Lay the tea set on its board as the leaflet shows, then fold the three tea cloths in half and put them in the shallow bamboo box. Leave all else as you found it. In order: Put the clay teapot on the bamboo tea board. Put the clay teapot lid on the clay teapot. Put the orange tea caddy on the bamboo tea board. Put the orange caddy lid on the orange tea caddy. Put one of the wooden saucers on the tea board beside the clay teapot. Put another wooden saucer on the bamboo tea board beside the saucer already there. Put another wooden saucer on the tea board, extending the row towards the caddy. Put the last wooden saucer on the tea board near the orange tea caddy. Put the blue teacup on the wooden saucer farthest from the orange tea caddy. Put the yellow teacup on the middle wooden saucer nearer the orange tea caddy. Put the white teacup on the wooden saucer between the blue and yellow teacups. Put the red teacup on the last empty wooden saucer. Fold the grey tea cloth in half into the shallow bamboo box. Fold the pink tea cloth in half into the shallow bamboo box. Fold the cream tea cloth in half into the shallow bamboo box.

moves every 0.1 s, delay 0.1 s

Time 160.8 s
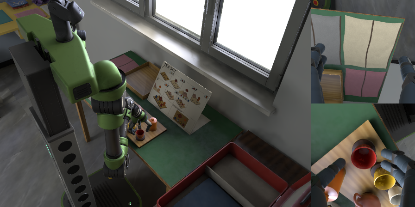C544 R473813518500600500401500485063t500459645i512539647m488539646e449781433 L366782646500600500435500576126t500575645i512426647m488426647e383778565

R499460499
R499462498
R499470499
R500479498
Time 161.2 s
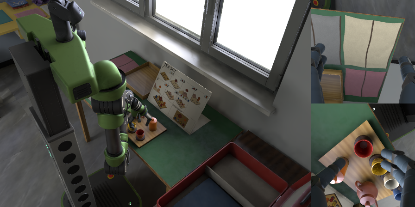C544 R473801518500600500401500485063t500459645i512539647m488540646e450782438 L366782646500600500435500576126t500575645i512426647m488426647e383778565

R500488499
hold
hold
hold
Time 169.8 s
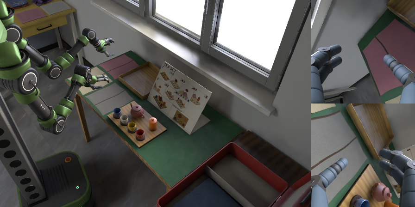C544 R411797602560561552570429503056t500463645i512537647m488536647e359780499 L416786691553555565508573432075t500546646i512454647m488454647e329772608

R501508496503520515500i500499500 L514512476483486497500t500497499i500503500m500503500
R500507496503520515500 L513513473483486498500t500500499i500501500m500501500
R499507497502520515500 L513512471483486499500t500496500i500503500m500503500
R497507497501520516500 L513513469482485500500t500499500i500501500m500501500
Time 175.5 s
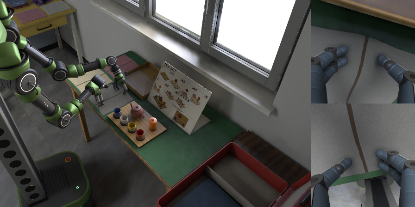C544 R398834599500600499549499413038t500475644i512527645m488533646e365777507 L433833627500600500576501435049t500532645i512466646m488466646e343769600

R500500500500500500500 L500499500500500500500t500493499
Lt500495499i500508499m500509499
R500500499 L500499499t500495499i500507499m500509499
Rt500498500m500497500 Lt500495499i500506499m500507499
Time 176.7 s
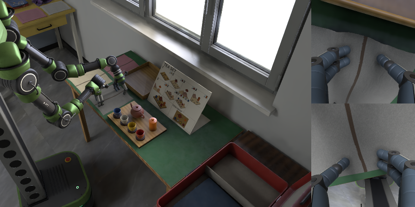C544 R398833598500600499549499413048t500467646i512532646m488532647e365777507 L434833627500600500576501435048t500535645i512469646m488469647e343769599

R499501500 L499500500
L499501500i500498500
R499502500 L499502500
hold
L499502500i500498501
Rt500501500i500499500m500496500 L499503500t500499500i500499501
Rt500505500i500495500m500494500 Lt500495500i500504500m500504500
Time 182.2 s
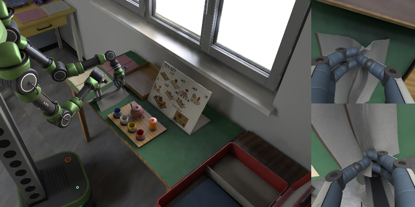C544 R398822599500600500550499413000t500504642i512513646m488518644e366777508 L434822627501600499576499435000t500496641i512484644m488487646e343769599

R498466500500499500500 L501465498496499496500
R497465500 L501464498497500497500
R498465501 L501464498497500497500
R498465501 L501463498497500497500
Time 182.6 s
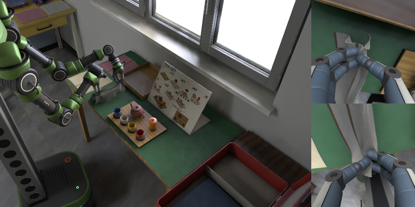C544 R397809599500600500550500414000t500504642i512513646m488518644e367776510 L434809627505600494576492436000t500496641i512484644m488487646e342769600

R498466501500500501500 L501464498496499497500
R498467500 L501466499496499497500
R498473500 L501472499
R498481499 L500480499498500498500
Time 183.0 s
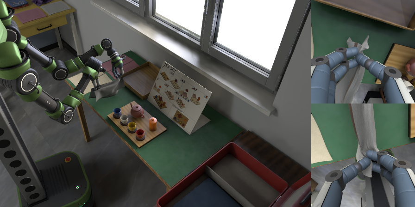C544 R397799600500600500550500414000t500504642i512513646m488518644e368774513 L434799626508599490577487437000t500496641i512484644m488487646e343768602

hold
L500494499
R499498499
hold
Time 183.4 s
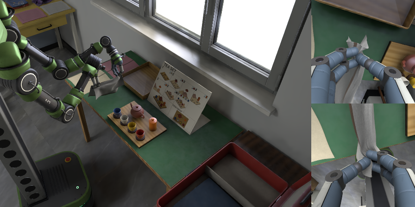C544 R396796600500600500550500414000t500504642i512513646m488518644e369774514 L434796626509599489576486437000t500496641i512484644m488487646e343768602

hold
hold
hold
hold
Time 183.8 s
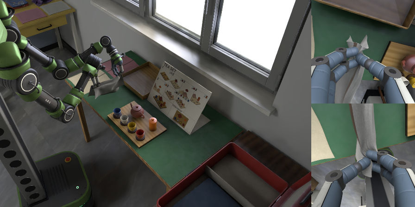C544 R396796600500600500550500414000t500504642i512513646m488518644e369774514 L434796626509599489576486437000t500496641i512484644m488487646e344768602

hold
hold
hold
hold
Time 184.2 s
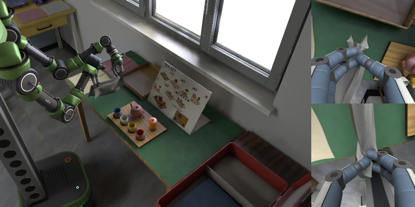C544 R396796600500600500550500414000t500504642i512513646m488518644e369774514 L434796626509599489576486437000t500496641i512484644m488487646e344768602

hold
hold
hold
hold
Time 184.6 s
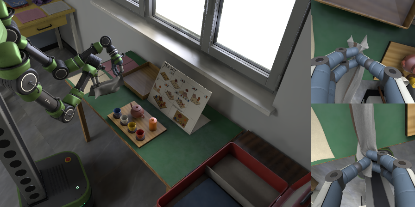C544 R396796600500600500550500414000t500504642i512513646m488518644e369774514 L434796626509599489576486437000t500496641i512484644m488487646e344768602

hold
hold
hold
hold
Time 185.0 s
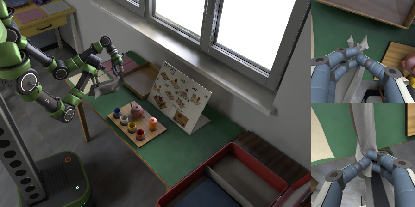C544 R397796600500600500550500414000t500504642i512513646m488518644e369774514 L434796626509599489576486437000t500496641i512484644m488487646e344768602

R504499499501500497500 L505498499501500497500
R509497499502500494500 L510496499503500495500
R516496499503500490500 L517495499505500491500
R521495499504501487500 L521493498506501489500
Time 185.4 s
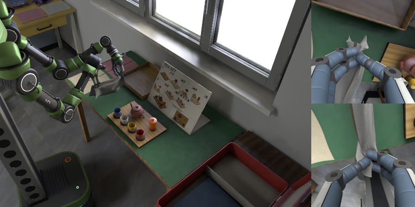C544 R399796600505600501550499414000t500504642i512513646m488518644e368774514 L437795626514599492576484437000t500496641i512484644m488487646e344768602

R524494499505501485500 L523493498507501487500
R525494498505502484500 L524493498507501487500
R525494498505502484500 L524493499507500486500
R525494498505502484500 L525493498507500486500
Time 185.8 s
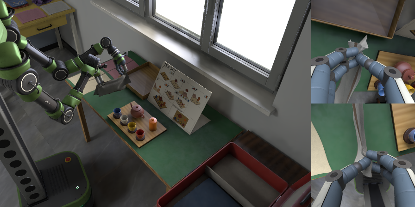C544 R408794600521598507548495413000t500505642i512513646m488517644e368775512 L445793626527596499572479434000t500495641i512484644m488487646e344769600

R526494499505501484500 L525493498507501486500
R526494499505501484500 L525493498507501486500
R525495499504501484500 L524494499507501487500
R524495499504502485500 L523494499507500487500
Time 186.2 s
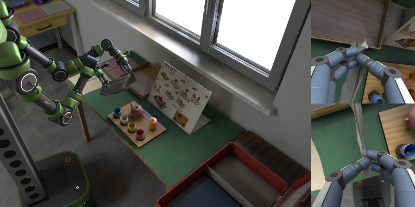C544 R416792601537592511546492412000t500505642i512513646m488517644e367776510 L454791626542591506568473432000t500495641i512484644m488487646e344769599

R519495499504501488500 L518495499506500490500
R514496499503501491500 L513496499504500492500
hold
hold
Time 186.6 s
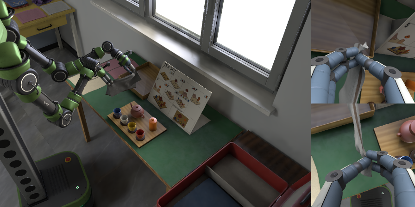C544 R422791601547587514544490411000t500505641i512513646m488517644e366777508 L459790626550586511565471430000t500495641i512484644m488487646e344769598

hold
hold
hold
hold
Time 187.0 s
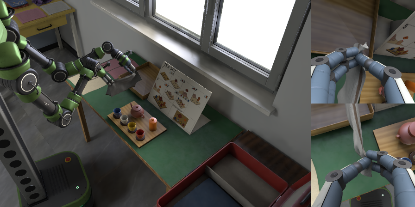C544 R422791601548587514544490411000t500505641i512513646m488517644e366777508 L459790626551586511565470430000t500495641i512484644m488487646e344769598

hold
B501501500
B507505500
B518511500
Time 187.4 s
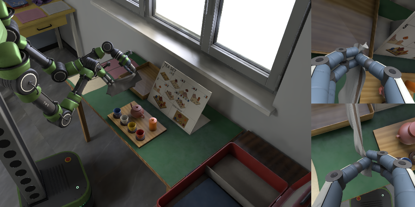C544 R423791601548586514544490411000t500505641i512513646m488517644e366777509 L460789627551586511565470430000t500495641i512484644m488487646e344769598

B530518500
B540525500
Lm500521491 B548530500
R500500502 B553533500
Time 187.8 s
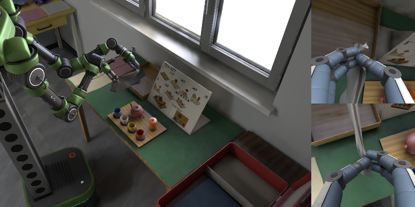C544 R432791617548587514544490411000t500505641i512513646m488517644e376777524 L469790642551586511565470430000t500495641i512484644m488487646e353769614

B554533500
B552533500
B548530500
B542527500
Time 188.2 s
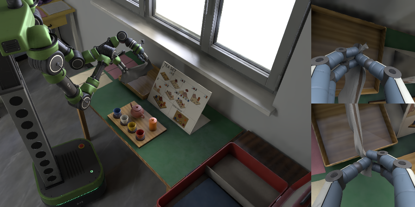C544 R445791639548587514544490411000t500505641i512513646m488517644e389777546 L482790665550586511565470430000t500495641i512484644m488487646e366769636

B534521500
B524515500
B512507500
hold
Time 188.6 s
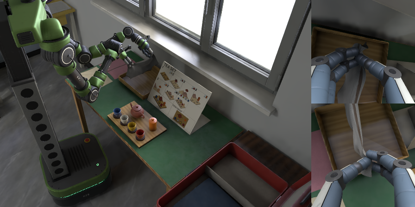C544 R452791651548587514544490411000t500505641i512513646m488517644e395777557 L489790676550586510565470430000t500495641i512484644m488487646e373770646

hold
hold
hold
hold
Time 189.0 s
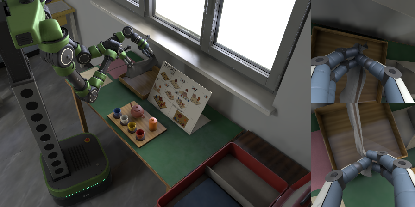C544 R451791649548586514544490411000t500505641i512513646m488517644e395777557 L488789674551586511565470430000t500495641i512484644m488487646e373769646

hold
hold
hold
hold
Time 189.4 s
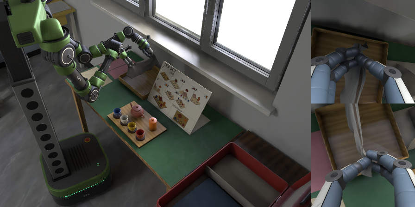C544 R452791650548587514544490411000t500505641i512513646m488517644e395777557 L489790675550586511565470430000t500495641i512484644m488487646e373769646

hold
hold
hold
hold
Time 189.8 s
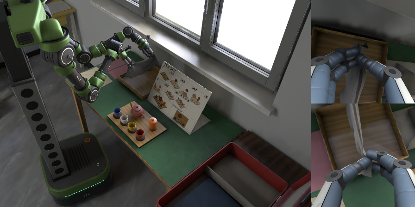C544 R452791650548587514544490411000t500505641i512513646m488517644e395777557 L489790675550586511565470430000t500495641i512484644m488487646e373769646

R499499499 L499499499
hold
R502500496 L502500496
R507500492 L508500492
R514501485 L515501485
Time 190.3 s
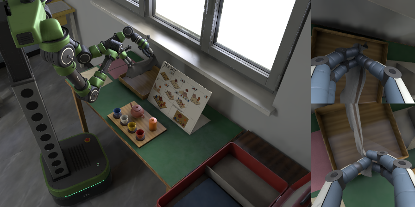C544 R452791650548586514544490411000t500505641i512513646m488517644e395777557 L489790675551586511565470430000t500495641i512484644m488487646e373769646

R520502479 L521502479
R524503475 L524504475
R526503474 L526503474
R526503474 L526504474
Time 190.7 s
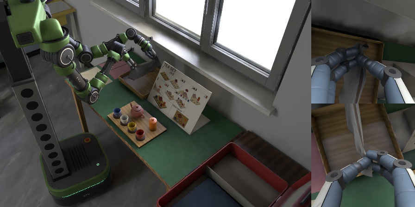C544 R459792643548587514544490411000t500505641i512513646m488517644e397778553 L496791668550586511565470430000t500495641i512484644m488487646e378767644

R525504475 L526505474
R523507477500501499500 L524507476
R520510479 L520510479
R516514483499501499500 L516514483500501499500
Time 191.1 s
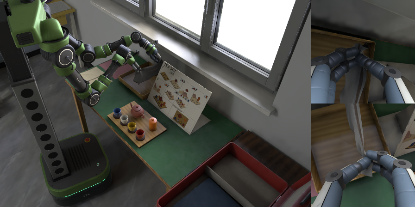C544 R467794636548586514544490411000t500505641i512513646m488517644e398778550 L504793661550586511565471430000t500495641i512484644m488487646e383764642

R512517486499501499500 L511517487499501499500
R508519489498501499500 L508519490499501498500
R505520491498501498500 L506519492498501498500
R503517494 L504517493
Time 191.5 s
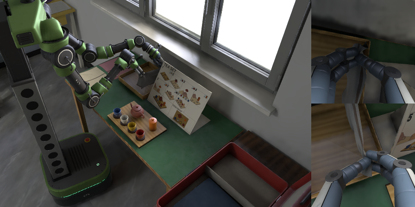C544 R472800631549586513543489410000t500505641i512513646m488517644e397779548 L509799656551585510564469430000t500495641i512484644m488487646e385763641

R502513495 L503512495
R501507497 L501507497
hold
hold
